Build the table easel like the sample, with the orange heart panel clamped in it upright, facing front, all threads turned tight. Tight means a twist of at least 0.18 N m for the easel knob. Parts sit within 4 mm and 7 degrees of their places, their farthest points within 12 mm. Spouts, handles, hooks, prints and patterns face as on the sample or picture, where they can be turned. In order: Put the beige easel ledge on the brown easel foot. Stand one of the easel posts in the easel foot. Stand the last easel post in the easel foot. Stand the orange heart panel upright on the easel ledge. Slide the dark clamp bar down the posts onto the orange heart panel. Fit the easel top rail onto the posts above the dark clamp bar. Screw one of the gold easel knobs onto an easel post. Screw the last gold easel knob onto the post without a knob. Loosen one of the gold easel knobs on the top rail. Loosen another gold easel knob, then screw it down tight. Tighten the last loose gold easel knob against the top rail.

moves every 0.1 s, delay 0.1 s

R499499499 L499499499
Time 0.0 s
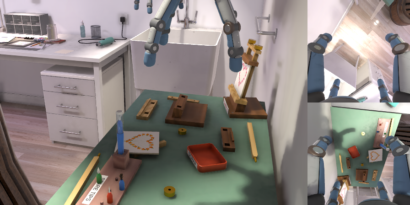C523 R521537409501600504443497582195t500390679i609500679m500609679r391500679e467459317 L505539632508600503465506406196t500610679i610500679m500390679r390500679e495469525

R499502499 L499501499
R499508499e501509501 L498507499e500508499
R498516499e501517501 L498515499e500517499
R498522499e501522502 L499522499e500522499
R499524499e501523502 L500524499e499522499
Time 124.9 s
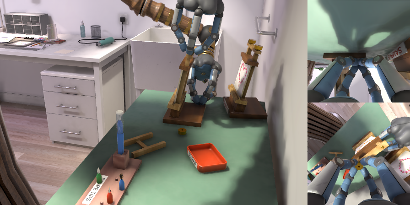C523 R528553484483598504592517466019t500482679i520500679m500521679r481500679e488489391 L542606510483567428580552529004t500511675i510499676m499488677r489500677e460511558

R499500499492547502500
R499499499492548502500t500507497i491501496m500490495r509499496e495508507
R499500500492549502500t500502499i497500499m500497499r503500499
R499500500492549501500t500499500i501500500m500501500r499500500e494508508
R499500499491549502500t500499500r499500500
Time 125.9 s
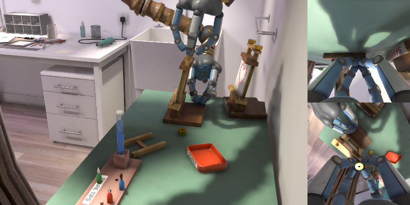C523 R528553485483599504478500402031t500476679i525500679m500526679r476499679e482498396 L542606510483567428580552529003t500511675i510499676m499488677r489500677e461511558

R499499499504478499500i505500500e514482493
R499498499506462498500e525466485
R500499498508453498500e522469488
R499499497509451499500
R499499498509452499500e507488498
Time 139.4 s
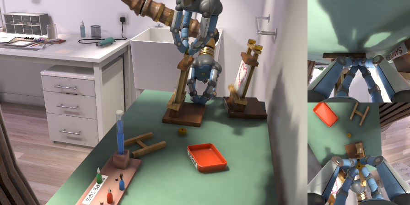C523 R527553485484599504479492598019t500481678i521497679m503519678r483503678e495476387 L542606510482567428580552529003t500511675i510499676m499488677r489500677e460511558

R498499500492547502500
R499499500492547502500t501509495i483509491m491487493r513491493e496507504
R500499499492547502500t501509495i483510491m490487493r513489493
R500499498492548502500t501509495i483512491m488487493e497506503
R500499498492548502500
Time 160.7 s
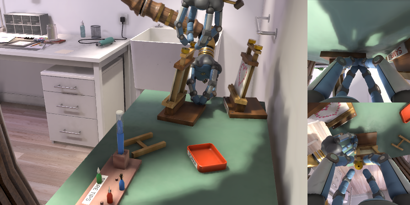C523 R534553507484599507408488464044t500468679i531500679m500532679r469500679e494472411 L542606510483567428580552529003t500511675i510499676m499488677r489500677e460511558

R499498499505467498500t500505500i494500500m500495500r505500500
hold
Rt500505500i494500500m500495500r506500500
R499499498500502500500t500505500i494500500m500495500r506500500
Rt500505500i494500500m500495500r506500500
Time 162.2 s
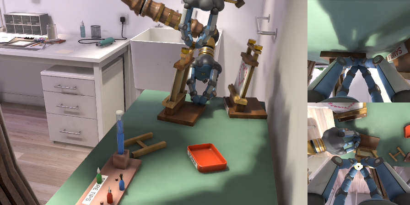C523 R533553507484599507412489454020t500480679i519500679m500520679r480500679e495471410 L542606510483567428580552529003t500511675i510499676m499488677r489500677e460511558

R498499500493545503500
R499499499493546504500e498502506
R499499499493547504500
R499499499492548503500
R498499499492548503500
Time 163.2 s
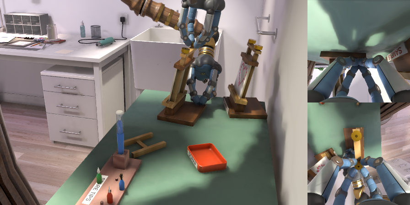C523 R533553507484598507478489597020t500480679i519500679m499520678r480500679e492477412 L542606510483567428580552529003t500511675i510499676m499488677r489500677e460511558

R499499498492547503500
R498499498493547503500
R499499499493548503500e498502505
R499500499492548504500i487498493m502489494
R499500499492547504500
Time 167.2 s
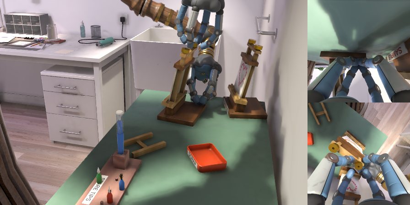C523 R534553507484599507530498595044t500468679i531500679m500532679r468500679e492477412 L542606510483567428580552529003t500511675i510499676m499488677r489500677e460511558

R499499499508454496500
R499499498508453497500e503492503
R498499499507453497500
R499498499507454496500
R498499499507454496500
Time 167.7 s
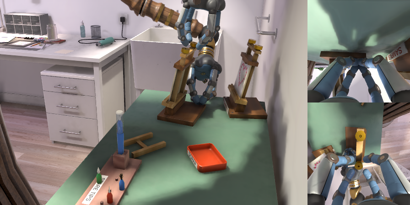C523 R534553507484598507452486586044t500468679i531500679m500532679r468500679e493474411 L542606510483567428580552529003t500511675i510499676m499488677r489500677e460511558

R499499499508454496500e503493503
R499499499508454497500
R499499499507454497500
R498500499507454496500
R498499499508454496500e502494502
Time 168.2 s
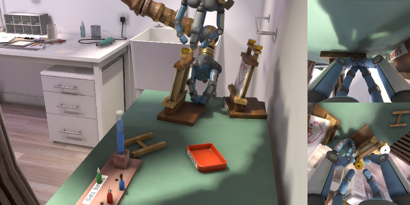C523 R533553507484599507402484506044t500468679i531500679m500532679r468500679e494472411 L542606510483567428580552529003t500511675i510499676m499488677r489500677e460511558

R499499498508454497500
R499498498508454497500
R499499499507455496500t500501500i499500500m500499500r501500500e502492504
R499499499505469497500t500505500i495500500m500495500r505500500
hold
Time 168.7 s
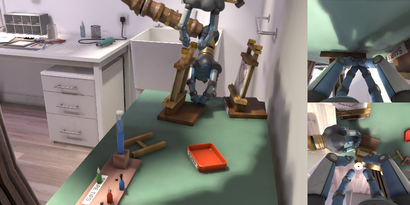C523 R534553507485599507431494428043t500469679i531499679m500531679r468500679e495468410 L542606510483567428580552529003t500511675i510499676m499488677r489500677e460511558

Rt500505500i495500500m500495500r505500500
R499499499500502500500t500505500i494500500m500495500r506500500
Rt500505500i495500500m500495500r505500500
Rt500505500i494500500m500495500r506500500
R498499499500501500500t500505500i494500500m500495500r506500500
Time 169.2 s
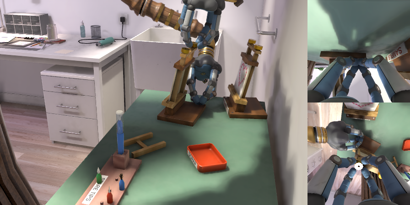C523 R534553507485599507433495426027t500477679i523500679m500524679r476500679e495469410 L542606510483567428580552529003t500511675i510499676m499488677r489500677e460511558

Rt500505500i494500500m500495500r506500500
Rt500501500i499500500m500494500r503500500
R499499499499505501500t500503498i495500497m500496498r505500497
R499500499498512501500t500506496i490500494m500492495r509500494
R499500499496524501500t500509495i485501492m499488492r513500492
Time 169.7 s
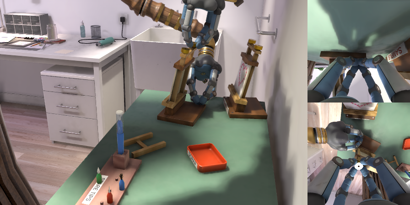C523 R533553507484598507430494429021t500480680i520499680m501520680r480500680e495469411 L542606510483567428580552529003t500511675i510499676m499488677r489500677e460511558

R499499498494536502500i487501493
R498499498493543503500r512499494
R498498499493546503500m500489494
R499498499493546503500
R499499499493545504500e498501505
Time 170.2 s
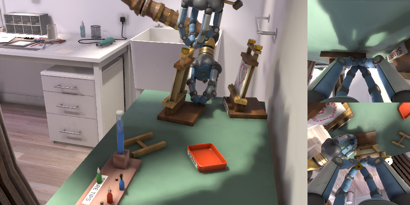C523 R533553507485599507401485498019t500481679i519500679m500520678r480500679e494472411 L542606510483567428580552529003t500511675i510499676m499488677r489500677e460511558

R499499499493545504500
R499499499493546503500
R498499499493546503500
R499498499493545503500e498501506
R499499499492545503500
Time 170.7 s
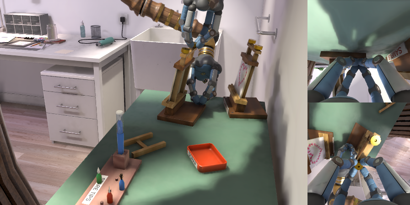C523 R533554507484598507437484576019t500481679i519500679m500520678r480500679e493474411 L542606510483567428580552529003t500511675i510499676m499488677r489500677e460511558

R498499499493546503500
R498499498493547503500e498504504
R499499498493547504500
R499499499493547504500
R499499499492547503500e497502506
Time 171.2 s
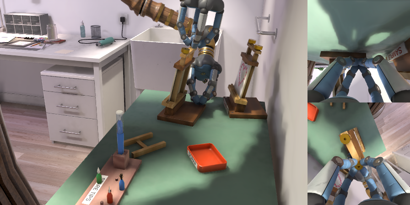C523 R533554507484598507520496598019t500481679i519500679m500520678r480500679e491477411 L542606510483567428580552529003t500511675i510499676m499488677r489500677e460511558

R499499499492548503500
R499499499493548503500
R498499498493547503500e498503505
R498499498492547504500i488499494r513500493
R499499499492548504500
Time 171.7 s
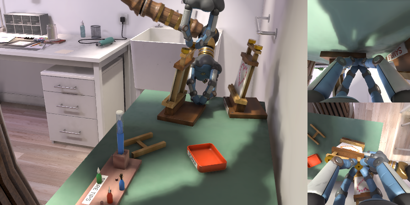C523 R533554507484599507585510552019t500481678i519500679m500520678r480500679e490479412 L542606510483567428580552529003t500511675i510499676m499488677r489500677e460511558

R499499499493548503500
R498499499493547503500e497503504
R498499499492547503500
R499499499492547503500
R498499499492548503500
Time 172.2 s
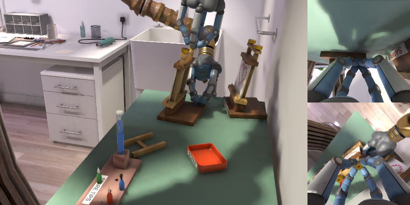C523 R533554507484598507591518463019t500481678i519499679m500520678r480500679e488482413 L542606510483567428580552529003t500511675i510499676m499488677r489500677e460511558

R499499499492548503500t500507497i490500495m500491496r511500495e496503506
R499499499492547503500t500503499i496500498m500496498r505500498
R498499499493547503500t500499500i501500500m500501500r499500500
R498499499493548503500e491510510
R499499499492548503500t500498500i501500500m500501500r498500500
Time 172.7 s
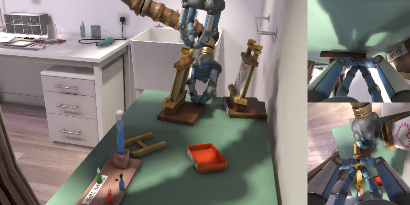C523 R533554507484598508516510402022t500480679i521499679m501521679r479501679e484488416 L542606510483567428580552529003t500511675i510499676m499488677r489500677e460511558

R498500499493538502500t500498499i502500499m500502499r498500499
R498499499496520501500t500495499i505500499m499504499r495500499
R499499499499505500500t500490500i511501500m499510500r490499500
R499499499501496499500i509501500
R499499499503484499500m500506501
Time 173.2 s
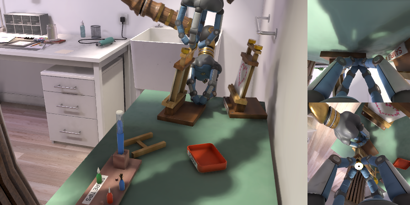C523 R533554507484599507472502404036t500472678i528499679m500528678r472500679e482490418 L542606510483567428580552529003t500511675i510499676m499488677r489500677e460511558

R499499498505467498500
R499499498507456496500e507491498
R499499499508452496500
R499498499508451497500
R498499499508452497500
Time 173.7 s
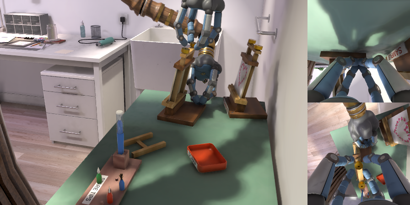C523 R533554507485599507533512406043t500469679i532500679m500531679r468500679e484488416 L542606510483567428580552529003t500511675i510499676m499488677r489500677e460511558

R499499498508452497500e507490499
R499499498508452496500
R499499499508452496500
R498499499508452497500
R499498499507453497500e506488502
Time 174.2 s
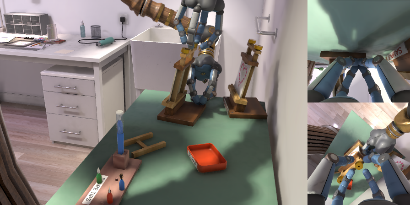C523 R533554507485599507595517472043t500469679i532500679m500531679r469500679e487485414 L542606510483567428580552529003t500511675i510499676m499488677r489500677e460511558

R499498499507454497500
R500499499508454497500
R499499499508454497500
R499498499507454496500e504490502
R498499499507454496500
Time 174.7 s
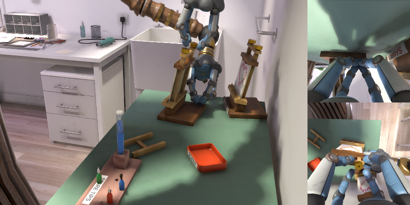C523 R533553507484598507575507566043t500469679i532500679m500531679r468500679e490480412 L542606510483567428580552529003t500511675i510499676m499488677r489500677e460511558

R499499499507454497500
R499499499508454497500
R499499499508454497500e504491502
R498499498507454496500
R499498498507454496500
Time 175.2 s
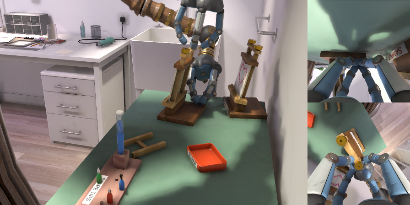C523 R533554507484598507505494600043t500469679i532500679m500531679r468500679e491478412 L542606510483567428580552529003t500511675i510499676m499488677r489500677e460511558

R499499499507453497500
R499499499508453497500
R498499499508454496500e503493502
R499499499508454496500
R499499499507454496500
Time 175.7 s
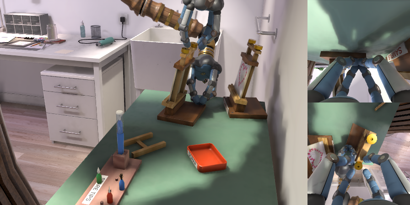C523 R533554507484598507426483565043t500469679i532500679m500531679r468500679e493475411 L542606510483567428580552529003t500511675i510499676m499488677r489500677e460511558

R498500499507454497500
R498499499507454497500e502493503
R499499499508454496500
R499498499508454496500
R498499498507454497500e501494504
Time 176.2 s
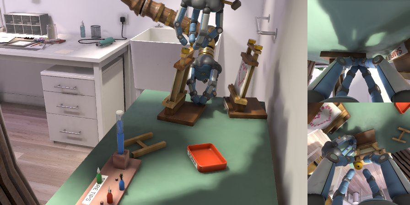C523 R534553507485599507403486481043t500469679i532500679m500531679r468500679e494472411 L542606510483567428580552529003t500511675i510499676m499488677r489500677e460511558

R499499499507454497500m500499500r501500500e503488505
R499499499506467498500t500505500i495500500m500495500r505500500
R499499499503487499500
R498499498500499500500t500505500i495500500m500494500r505500500
R499499499500502500500t500505500i495500500m500494500r506500500
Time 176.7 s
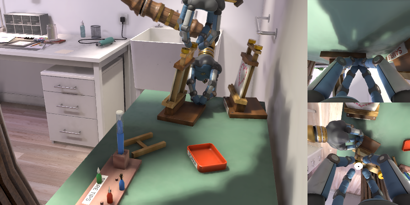C523 R533554507484598507434495425035t500473679i528500679m500527679r472500679e495469410 L542606510483567428580552529003t500511675i510499676m499488677r489500677e460511558

R499499499500502500500t500505500i495500500m500494500r505500500
Rt500505500i495500500m500494500r506500500
Rt500505500i495500500m500494500r506500500
Rt500505500i495500500m500494500r506500500
Rt500499500i495500500m500498499r502500499
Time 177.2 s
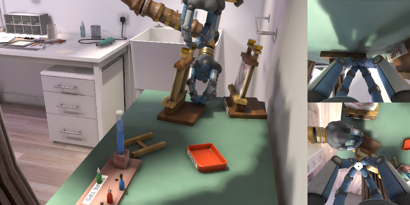C523 R533553507484598507433494426021t500479679i521500679m500520680r479500680e495469410 L542606510483567428580552529003t500511675i510499676m499488677r489500677e460511558

R498500499499504500500t500503498i497500498m500495497r505500497
R498500499498511501500t500508496i491500495m500489494r511500494
R498500500497522501500t500512494i487501492m500484492r516500492
R498499500495534502500t500509496i489501494m499487494r513500494e499500504
R497499500494541503500i488501494m499486493r513499494
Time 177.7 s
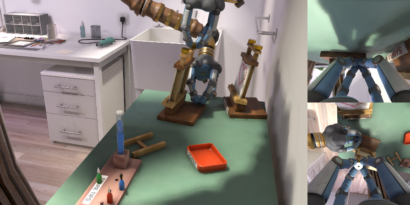C523 R533554507484599507421492440019t500480679i520499679m501519679r481500679e495470410 L542606510483567428580552529003t500511675i510499676m499488677r489500677e460511558

R497499500493543503500t500510495i486501493m499485492r514499493
R497499500493542503500t500511494i485501492m498483491r516499491
R497499501493542503500t500512493i484501491m498482490r517499490e497501506
R497499500493543503500i484502491
R498499500493543503500r516498491
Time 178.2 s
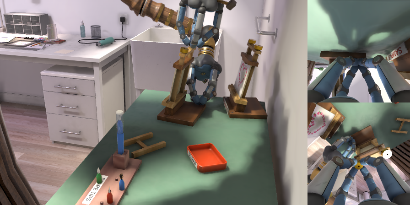C523 R532553508484599507404483524018t500480679i520499679m501518679r482501679e494472411 L542606510483567428580552529003t500511675i510499676m499488677r489500677e460511558

R498499499494543503500e499502505
R498499499494543503500t500510495i486503493m496485492r514497493
R499499499493543503500t500508496i489504494m495487493r511496494
R499499499493543503500i488505494m494486493r512495494
R499499499493543503500t500510495i485506492m493485491r513494493
